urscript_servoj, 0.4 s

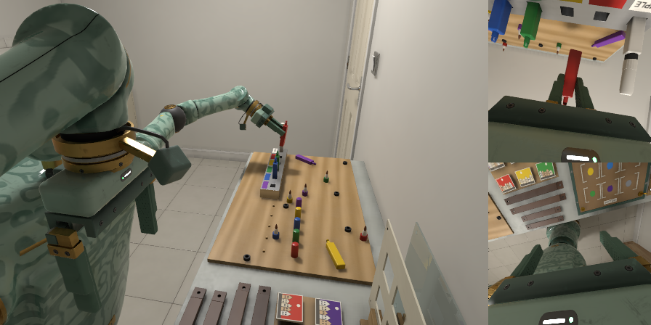R joints 157 39 -87 106 -96 141 -158, 377 -164 341, 0 0 -100, 0 -100 0, 110. L joints 86 100 -65 54 161 -75 -43, 463 750 170, 83 -13 -54, 15 99 0, 21. Torso joints 161. Base. Camera 572 -403 590, -20 88 -43, 98 22 -1
servoj([2.7450, 0.6889, -1.5230, 1.8546, -1.6710, 2.4525, -2.7545]) # right
rq_move(0) # right
servoj([1.5085, 1.7459, -1.1401, 0.9491, 2.8063, -1.3024, -0.7458]) # left
rq_move(205) # left
set_torso([0.161])
set_base([0.000, 0.000, 0.0000])

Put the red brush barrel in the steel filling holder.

servoj([2.7452, 0.6899, -1.5238, 1.8550, -1.6718, 2.4526, -2.7558]) # right
servoj([1.9458, 1.8160, -1.6876, 1.0105, 2.8788, -1.0027, -0.9620]) # left
rq_move(212) # left
set_base([0.000, 0.000, 0.0001])
